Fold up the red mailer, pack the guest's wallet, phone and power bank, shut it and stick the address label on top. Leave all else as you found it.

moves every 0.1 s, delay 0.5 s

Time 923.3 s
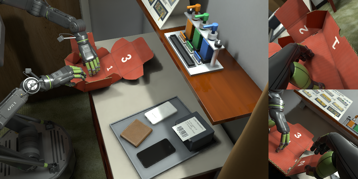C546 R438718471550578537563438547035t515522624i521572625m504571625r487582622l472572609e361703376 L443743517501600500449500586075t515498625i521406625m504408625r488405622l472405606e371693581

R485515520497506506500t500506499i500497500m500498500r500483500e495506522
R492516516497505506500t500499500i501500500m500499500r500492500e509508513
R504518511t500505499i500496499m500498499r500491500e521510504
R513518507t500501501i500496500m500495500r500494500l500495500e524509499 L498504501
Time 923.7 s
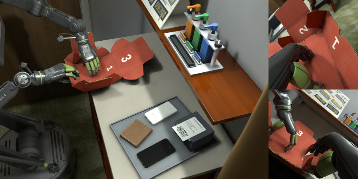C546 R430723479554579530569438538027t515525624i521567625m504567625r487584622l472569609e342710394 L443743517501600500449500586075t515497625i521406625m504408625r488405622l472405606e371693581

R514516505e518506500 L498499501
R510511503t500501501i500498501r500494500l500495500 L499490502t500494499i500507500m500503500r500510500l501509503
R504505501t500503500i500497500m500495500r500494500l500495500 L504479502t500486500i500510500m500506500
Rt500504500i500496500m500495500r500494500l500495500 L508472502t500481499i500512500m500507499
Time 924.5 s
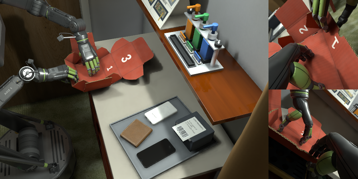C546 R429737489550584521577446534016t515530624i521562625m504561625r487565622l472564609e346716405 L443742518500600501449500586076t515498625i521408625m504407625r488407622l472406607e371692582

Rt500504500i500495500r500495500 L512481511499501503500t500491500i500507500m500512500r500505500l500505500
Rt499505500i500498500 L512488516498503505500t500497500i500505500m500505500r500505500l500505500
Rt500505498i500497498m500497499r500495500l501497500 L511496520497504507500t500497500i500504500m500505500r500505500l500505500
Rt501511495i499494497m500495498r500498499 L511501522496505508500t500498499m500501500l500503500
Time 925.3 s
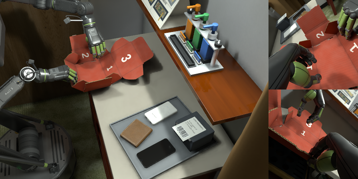C546 R429737489549584521577446534002t515538625i521554626m504555626r487552622l472553609e346716405 L453722524496600499451499587030t515475625i521431625m504430625r488429622l473428609e380683582

L511503522497505507500
L508502517497504506500
L503500508m500501500
hold
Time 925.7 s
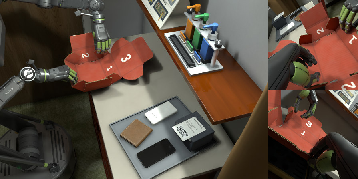C546 R429737489550584521577446534000t515539624i521553625m504553625r487551622l473551609e346716405 L457723534483598493457499590020t515469623i521436625m504432625r488433622l473431609e386680579

L499499500
hold
hold
hold
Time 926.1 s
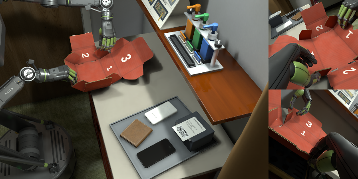C546 R429737489550584521577446535000t515539624i520553625m504553625r488551622l473550609e346716405 L461725543472595489464500593024t515472624i521434626m504433626r488433622l473431609e395675572

R500500499 L499498499
R500500498
hold
L499499499
hold
L499500499
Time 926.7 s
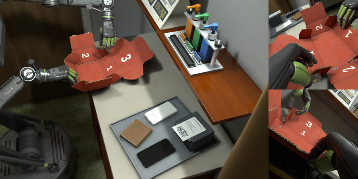C546 R429737489550584521577446535000t515539624i520553625m504553625r488551622l473550609e346716405 L461725543471595489464500593024t515473624i521434626m504434626r488433622l473431609e396675572

L495509497501500498500
L490520495502500497500t500495500i500507500m500506500r500505500l500505500
L489523496501500497500
L492519496t500495500i500507500m500506500r500505500l500505500
L496511498t500495500i500508499m500506499r500505500l500505500
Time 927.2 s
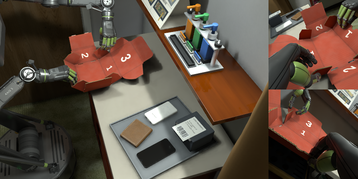C546 R429737489550584521577446535000t515539624i520553625m504553625r488551622l473550609e346715405 L461725543471595489464500593024t515473624i521434626m504434626r488433622l473431609e395675572

Lt500496500i500507500m500506500r500505500l500505500
L500499499t500496500i500507500m500506500r500505500l500505500
Lt500495500i500505500m500505500r500505500l500505500
Lt499495500m500505500r500505500l500505500
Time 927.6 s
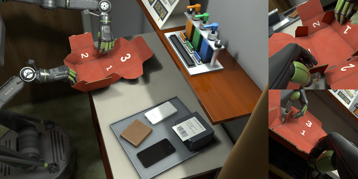C546 R429737489550584521577446535000t515539624i520553625m504553625r488551622l473550609e346715405 L458732542474596491464499593017t515470624i521438626m504438626r488437622l472434609e391679574

R501499499500501501500 Lt499497500r500505500l500505500
R509496499498501506500 L504498496503500492500t500494498i500506498m500502499r500508500l500508500
R520493498496501512500 L509498492506500484500t501488495i499510496m500503497
R528492498494501516500e549513515 L511498490508501480500t502482493i499512496m501504497r500504498e485505514
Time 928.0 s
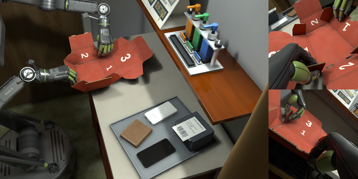C546 R429737489550584521577446535000t515539624i520553625m504553625r488551622l473550609e346715405 L457735542475596491464500593005t516465624i521446626m504445626r488442622l472440609e390681573

R530493500492501519500e563510517 L511499489508501479500t502482493i499510496r501505498e485504513
R531494501492501520500e568504520 L510500489507501479500t502481493i499510496l501502499
R531494500492501520500e568497519 L510500490507501479500t502482493i499511496m500503499r501504498
R531496498492501520500t501515494i500493497r500496498e564492520 L511501491507501478500
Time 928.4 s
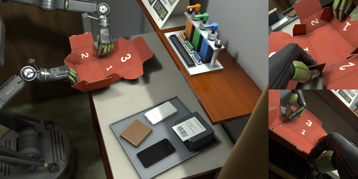C546 R430737489547586519579450535000t515539624i520552625m504553625r488551622l473550609e348716406 L458735541479598492464500593000t515463625i521448626m504448626r487448622l472447609e389682574

R534498498492501520500e562486519 L512503490507501478500r501504498
R533498498492502520500e557481520 L512505490507502479500t500483494i498512495r500502499
R534500497492502519500t501517494i500495498m500498499e553477516 L513507490507502479500
R531500497495502514500t501517494e540480511 L513510490507501478500
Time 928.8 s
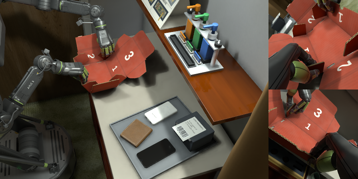C546 R442734489522597509590476537000t516539624i520552625m504552625r488551622l473550609e373720413 L465735537510599504466499594000t516462624i521449626m505449625r487450623l472451609e383684579

R527500496498502507500i500497499 L514512490507502478500t497481493i498510496
R524500496499502502500 L514514490507502479500
R522500496t502518493 L515516491506502480500t498481493i498511496m500502499r500501500
R515501496 L511516494505502485500
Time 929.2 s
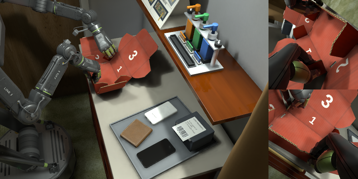C546 R455733488492600496593509537000t515537624i521551624m504552625r487551622l473550609e400715422 L471735534541590515467499594000t518463624i522450626m504450624r488452621l472452609e378688580

Ri500496498 L505516497503501490500
hold
R500500499500501500500m500497498 L501512501
R501500500 Lr501502499
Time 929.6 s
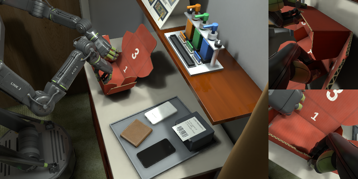C546 R466733487478597491591524534000t515537624i521551625m504552625r487551622l473550609e412708426 L478736531567571523468499595000t518464625i522450626m504451624r487452621l472452609e374694577

L502510501
hold
hold
L502510501501501500500
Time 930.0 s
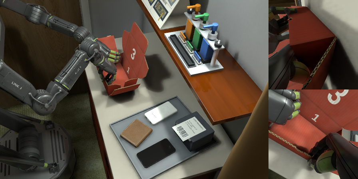C546 R469733486478597491591523534000t515538624i521552625m504553625r487552622l473550609e414707426 L480738529578557525469500595000t516464624i521451625m504451624r487453621l472452609e370700573

L502511501502501498500
L502510501501500498500
hold
hold
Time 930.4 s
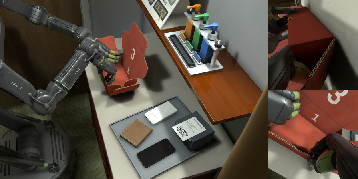C546 R469733486478597491591523533000t515538624i521552625m504553625r487552622l473550609e414707426 L480738529579556525469500595000t516464624i521451625m504451624r488453621l472452609e370700573

L503510501501501501500
L502510501501501499500
L502510501501501497500
hold
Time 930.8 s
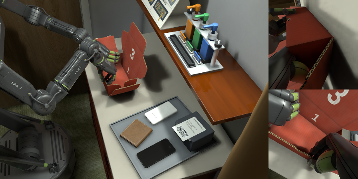C546 R469733486478597491591523533000t515538624i521552625m503553625r487552622l473550609e414707426 L480738529581553526469500595000t516464624i521451625m504451624r488453621l472452609e369701573

Rt502516494r502495497 L502511501501500499500
hold
hold
L500510503501500501500
Rr500496498 L497510504500498502500
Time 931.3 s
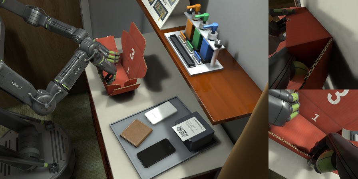C546 R469733486478597491591523533000t515538624i521552625m503553625r487552622l473550609e414707426 L480738529582551526470500595000t516464625i521451625m504451624r488453621l472452609e368702572

L496509504500497503500
Rm501497499 L494508504500497504500
Rt502517494 L493507505499497504500
L493506505499497504500
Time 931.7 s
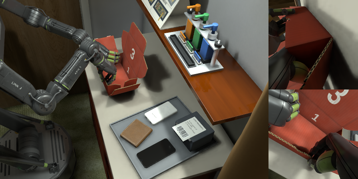C546 R469733486479597491591523533000t515538624i521552625m503553625r488552621l473550609e414707426 L480738529582551526469500595000t516465625i521451625m504451624r488453621l472452609e368703572

Ri499496499 L493506503
hold
Lt504480493
L495505502
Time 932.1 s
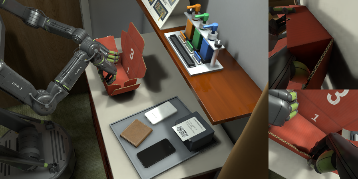C546 R470733486478597491591524533000t515538624i521552625m504553625r487552621l473550609e414707426 L479738530579554529466500594000t515464624i521451625m504451624r488452622l472452609e366704571

hold
L495506501499499502500t504482494i499508497
L495507501t504483494i499507497m500502499
L494508501499499503500l499499500
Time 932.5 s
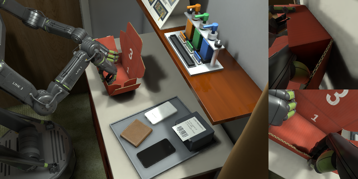C546 R470733486478597491591524533000t515538624i521552625m504552625r487552621l473550609e414707426 L478739531577556531464499593000t514464625i521452625m504451624r487451622l472452609e365705570

R499500500 L494508501
Li499506498
Lt505483495m500501499r500502499l501500500
hold
hold
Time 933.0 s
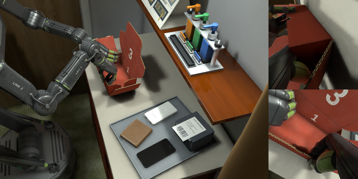C546 R470733486478597491591523533000t515538624i521552625m504553625r487552621l473550609e414707426 L478739531577556531463500593000t515465625i521452625m504451624r487451622l472452609e365705570

hold
Rt502513495i500497498m500498499r501497498
Rt501505499i500499500m500499500r500499500 Lr501503499l499500500
Rt500499500i500501500m500501500r500501500l500501500
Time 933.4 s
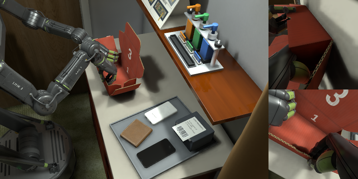C546 R470733486478597491591523533000t515538624i521552625m504553625r487552621l473550609e413707426 L478739531576557531463500593000t515465625i521452625m504450624r487451622l472451609e365705570

Rt500497500i500503500m500503500r500503500l500504500
Rt500495500i500505500m500506500r500504500l499505500
Rt500484499i500519500m500518500r500520500l499521500
Rt500474499i500524500m500522500r500525501l499529501 Lt506485494l501500500
Rt500480499i500520500m500518500 L496507500
Rt500489500i500514500m500514500r500512500l501514499
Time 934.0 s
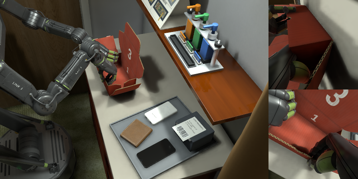C546 R470733486478597491591523533001t515536625i521552625m504553625r487552621l473550609e413707426 L478739530576557531463500593000t515464625i521451625m504450624r487451622l471451609e365705570

Rr500506499l501506499
hold
L496507501500499502500
hold
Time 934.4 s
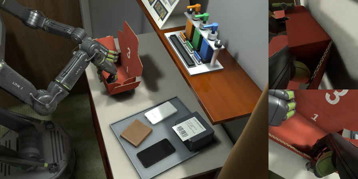C546 R470733486478597491591524533031t515522624i521568625m504568625r487569622l471569610e413707426 L477739531576557531463500593000t515464625i521451625m504450624r487451621l471451609e365705570

hold
R499496500
R499480500
R498465498501500499500e514489497
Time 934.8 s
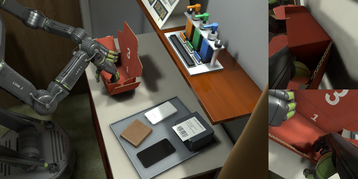C546 R470733486478597491591524533056t515511624i521582625m504582625r487582621l472584609e414707426 L477739531576557530463500593000t515464624i521451625m504450624r487451621l472451609e365705570

R497473490505498494500e507493477
R495489481508496490500
R493498476510495488500
R493498476511495487500
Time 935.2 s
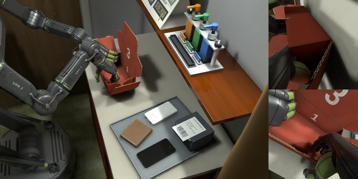C546 R470733486478597491591524533056t515511624i521582625m504582625r487582621l472585609e414707426 L477739531576558531463500593000t515464624i521451625m504450624r487451621l472451609e365705570

R494498477511496487500
R494499478511496487500
R494499478511496486500
R494499477511496486500
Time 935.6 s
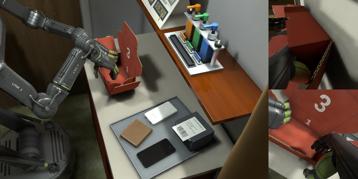C546 R469723482486599497592514537056t515511624i521582625m504582625r487582621l472585609e415706417 L477739531576558530463500593000t515464624i521451625m504450624r487451621l472451609e365705570

R494499477510495487500
R495500477510495487500 Lt507484495
R495500478511496487500
R495499478511496487500
